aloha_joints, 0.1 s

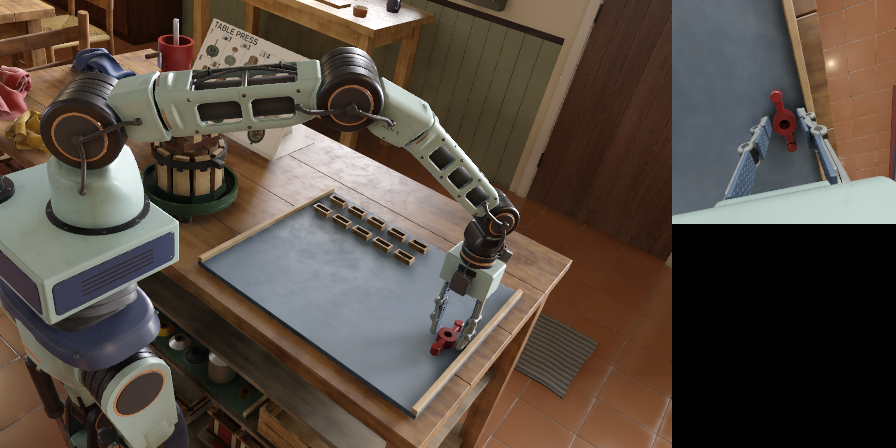R joints 48 70 7 61 -10 50 -39, 485 -444 42, -1 0 -100, 0 -100 0, 46. Torso joints 457. Base. Camera -375 -702 830, 69 45 -56, 63 -77 15
[0.835, 1.225, 0.129, 1.057, -0.167, 0.878, -0.688, 0.34, 0.457, 0.000, 0.000, 0.000]

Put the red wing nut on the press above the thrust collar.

[0.835, 1.226, 0.129, 1.056, -0.167, 0.879, -0.688, 0.05, 0.457, 0.000, 0.000, 0.000]
